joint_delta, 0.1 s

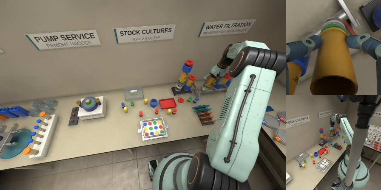R joints 37 52 61 4 62 -63, 515 -391 168, 1 0 -100, 91 41 1, 39, tips 0 -27 146, 24 14 146, -24 14 146. Torso joints 307. Base. Head -9 54. Camera 42 199 770, 57 -9 -81, -15 -99 0

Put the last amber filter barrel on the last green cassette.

R500504502500493500485t500507497i491493496m509495497 B500500500
